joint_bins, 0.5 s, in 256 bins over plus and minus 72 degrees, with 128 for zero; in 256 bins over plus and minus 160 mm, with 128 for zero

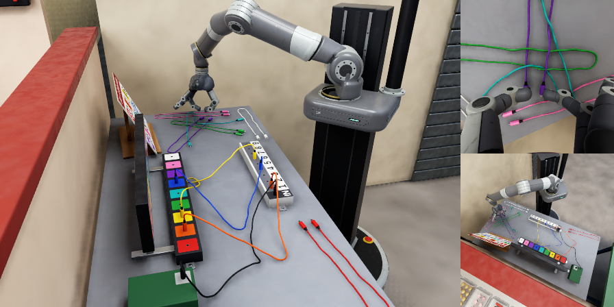R joints 64 62 -47 82 34 72 -67, 43 -632 857, 8 2 -100, 19 -98 0, 18, tips 0 -22 158, 30 123 159, 0 19 160, -30 124 157. Torso joints 778. Base. Camera 1370 367 1535, -74 -47 -48, -53 85 -1

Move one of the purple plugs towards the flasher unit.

126 131 125 124 135 129 150 31 128 128 128 128 128 128 128 128 128 128 128 128 128 128 128 128
